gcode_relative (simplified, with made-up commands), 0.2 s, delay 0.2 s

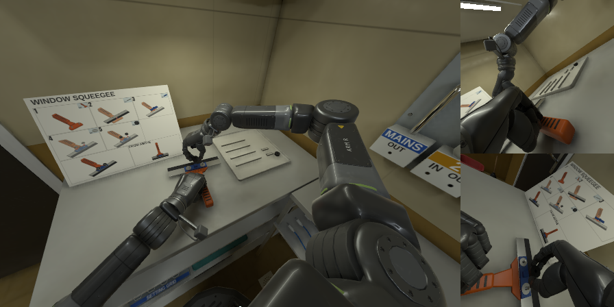R 541 -250 863, -1 -1 -100, 77 64 -1, 18, tips 15 30 124, 24 63 125, 6 63 125, -10 43 56, -22 42 51. L 421 -217 832, 32 -52 -79, -41 68 -61, 0, tips 21 -44 80, 17 -50 125, 6 -44 74, -10 -40 66, -22 -39 60. Base. Head -39 36. Camera 123 -55 1301, 55 -50 -67, -62 -78 8

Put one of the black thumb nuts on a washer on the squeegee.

T1 G91 G1 X0.0 Y3.1 Z-1.2 A-0.1 B0.1 C0.5 S3.1
T2 G91 G1 X0.2 Y0.4 Z-0.1
